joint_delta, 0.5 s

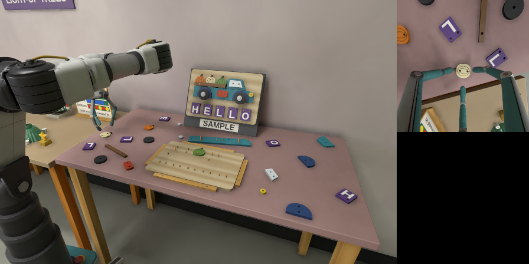R joints 98 30 -100 101 -89 82 127, 478 -24 58, 0 0 -100, -56 83 0, 57, tips 0 -35 199, 31 17 199, -30 17 199. Torso joints 298. Base. Camera -399 -701 546, 86 20 -47, 22 -97 -1

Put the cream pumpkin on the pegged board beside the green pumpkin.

R482499490501482484537499t500501500i500500500m499500500
